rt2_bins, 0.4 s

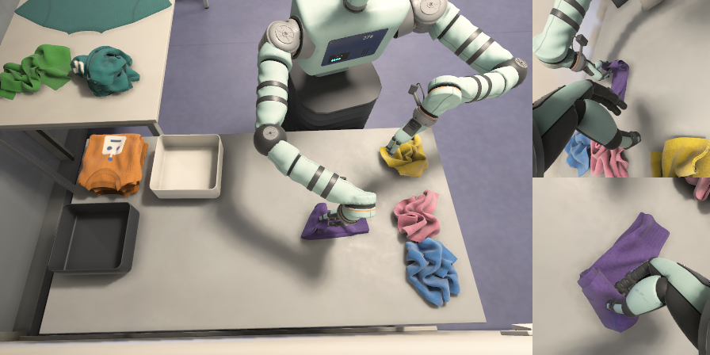R 573 -224 824, -27 -69 -67, 24 63 -74, 5, tips 14 28 105, 18 46 106, 4 45 105. L 439 40 932, -4 8 -100, -45 89 9, 39, tips 12 -14 104, 18 -65 105, 3 -65 105. Base. Camera 831 -449 1797, -42 8 -91, 26 96 -3

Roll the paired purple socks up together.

0 132 143 115 115 133 147 255 128 128 128 128 128 128 128 128 128 128 128 128 128 128 128 133 128 128 128 128 128 128 128 128 128 128 128 128
